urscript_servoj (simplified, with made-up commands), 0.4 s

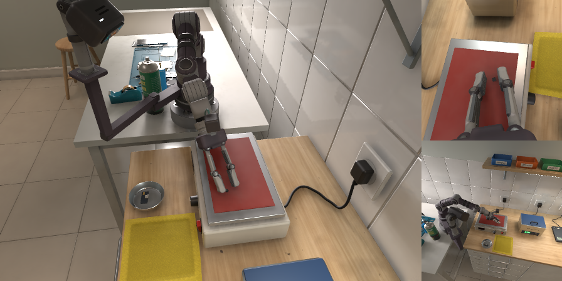R joints 54 49 5 69 -17 23 163, 335 -304 105, 62 -27 -74, -40 -92 0, 19. Camera 528 -617 526, -45 61 -65, 80 60 0
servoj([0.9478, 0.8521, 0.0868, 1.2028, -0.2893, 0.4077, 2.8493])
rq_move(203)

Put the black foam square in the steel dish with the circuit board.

servoj([0.9468, 0.8691, 0.0837, 1.2267, -0.2873, 0.3686, 2.8375])
rq_move(219)
